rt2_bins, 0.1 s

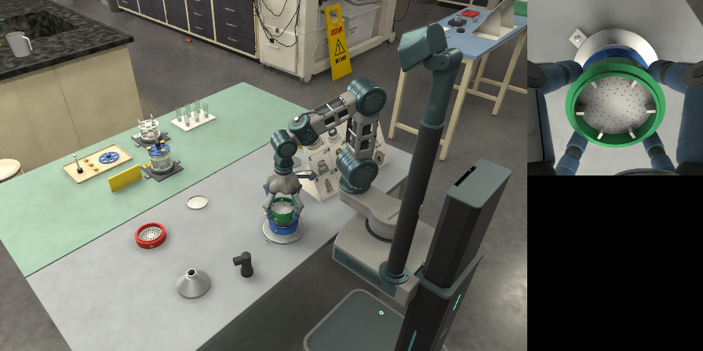R 349 223 109, 1 0 -100, 0 100 0, 100, tips 0 -59 157, 59 0 158, 0 60 158, -59 0 157. Base. Camera -385 1005 1063, 58 -55 -61, -70 -71 -2

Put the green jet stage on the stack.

0 128 128 128 128 128 128 121 128 128 128 128 128 128 128 128 128 128 128 128 128 128 128
